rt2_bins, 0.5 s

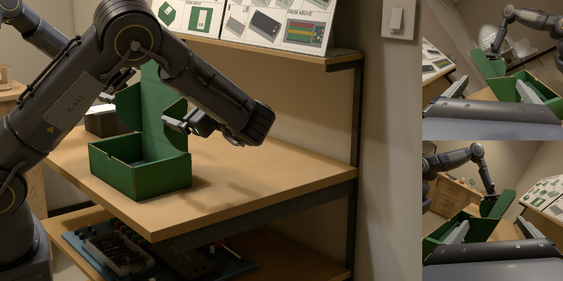R 501 -119 983, -2 100 0, 84 2 55, 108. L 498 130 982, 1 -100 0, -83 -1 -55, 108. Base. Camera -160 -1176 1287, 54 79 -30, 82 -57 -3

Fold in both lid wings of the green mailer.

0 136 153 120 127 186 127 42 137 104 121 127 186 128 41 128 128 128
